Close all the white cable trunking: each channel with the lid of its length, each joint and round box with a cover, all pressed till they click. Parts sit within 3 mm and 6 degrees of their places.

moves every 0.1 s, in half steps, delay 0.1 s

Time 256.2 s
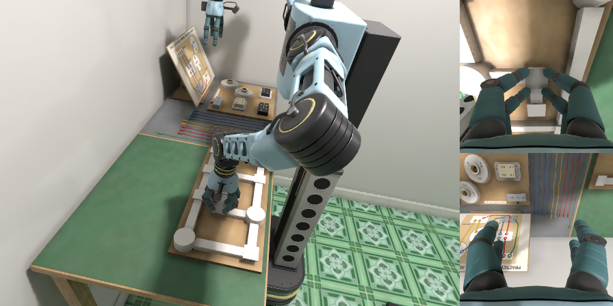C537 R496571532500600500484500401111t519434631i519566631m481566631r481434631e562500566 L512649382499600499402499519020t519518630i519482630m481483630r481517630e538547329

L488454502t500528499i500475499m500468499r500526499
L480434504t500507499i500492499m500491499r500506499
L466426509t500495500i500502499m500504499r500495500
L451420511i500504500m500507500
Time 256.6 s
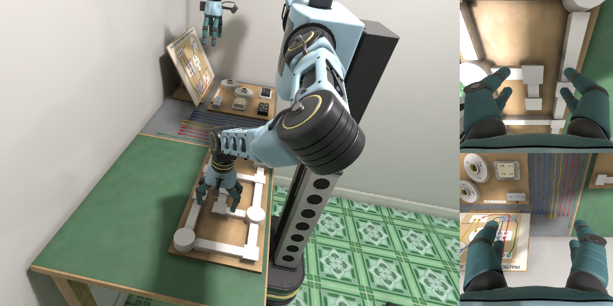C537 R495571531500600500484500401111t519434631i519566631m481566631r481434631e562500566 L509643383500600500402500519081t519550631i519453631m481450631r481549631e540544328

L441416512i500503500
L434416513
L432416513
L434418513
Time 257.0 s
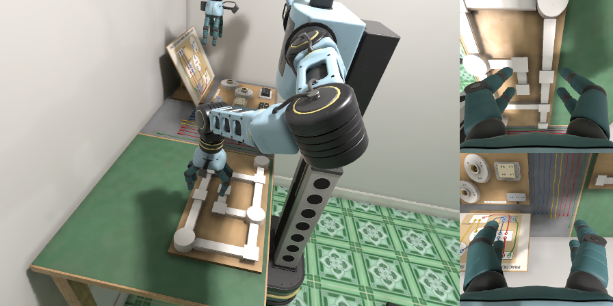C537 R495571532500600500484500401111t519434631i519566631m481566631r481434631e562500566 L500629384499600500402499519071t519544631i519456631m481456631r481544631e540542328

L442424511
L451434511
L465448508
L478462505
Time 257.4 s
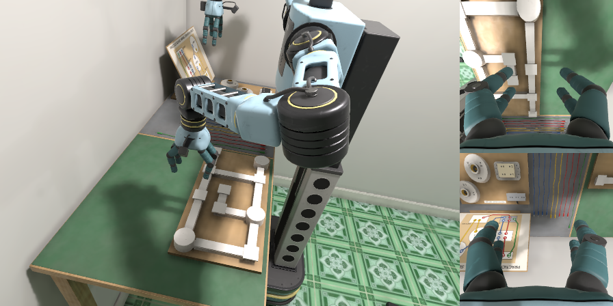C537 R495571532500600500484500401111t519434631i519566631m481566631r481434631e562500566 L489616386500600500402500519071t519543631i519457631m481456631r481544631e536543329

L490480503500500500500
hold
L500498500
hold
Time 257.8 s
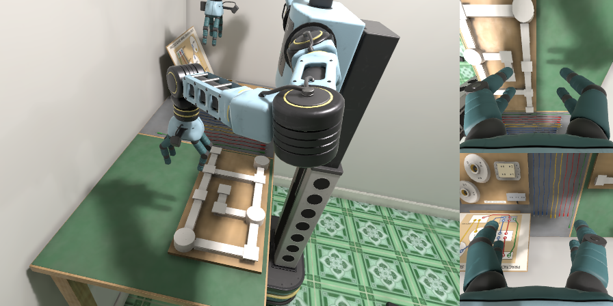C537 R495571532500600500484500401111t519434631i519566631m481566631r481434631e562500566 L486611387500600500402500519071t519543631i519457631m481456631r481544631e535543329

hold
hold
hold
hold
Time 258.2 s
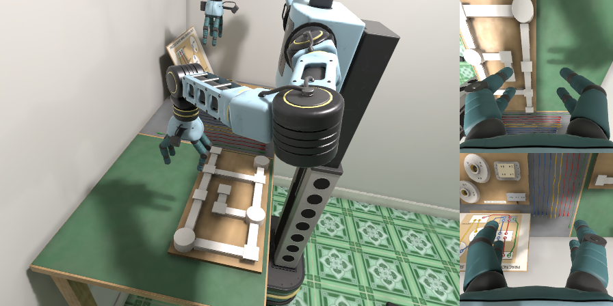C537 R495571532500600500484500401111t519434631i519566631m481566631r481434631e562500566 L486611387500600500402500519071t519543631i519457631m481456631r481544631e535543329

hold
hold
hold
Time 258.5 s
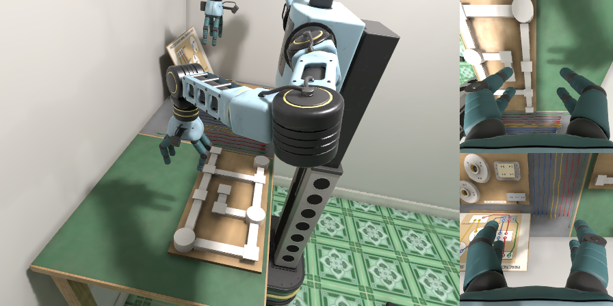C537 R495571532500600500484500401111t519434631i519566631m481566631r481434631e562500566 L486611387500600500402500519071t519543631i519457631m481456631r481544631e535543329

hold
hold
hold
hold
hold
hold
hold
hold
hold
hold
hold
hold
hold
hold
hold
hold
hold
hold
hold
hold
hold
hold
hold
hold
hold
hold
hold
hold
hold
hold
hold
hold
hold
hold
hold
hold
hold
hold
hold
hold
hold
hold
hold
L503498501
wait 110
done
